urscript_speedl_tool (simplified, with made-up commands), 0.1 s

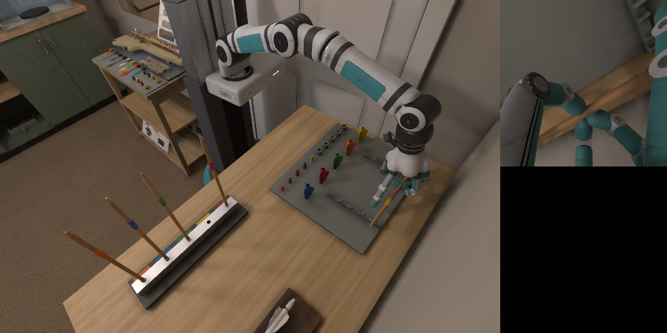R 372 658 433, 12 98 -15, 71 -19 -68, 5, tips 0 -10 131, 98 -32 141, 6 9 131, -6 9 131, -99 -32 140. Base. Camera 718, -9 76 64, 99 11 0

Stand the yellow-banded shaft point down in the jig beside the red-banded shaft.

speedl(in_tool([-0.209, -0.002, -0.127, -0.24, -0.34, -0.11]), a=5)
rq_move(255)
set_thumb([0.000, 0.000, 0.000])
set_index([-0.038, 0.009, 0.027])
set_middle([0.000, 0.000, 0.000])
set_ring([0.000, 0.000, 0.000])
set_little([0.038, 0.009, 0.021])
set_base([0.000, 0.000, 0.00])
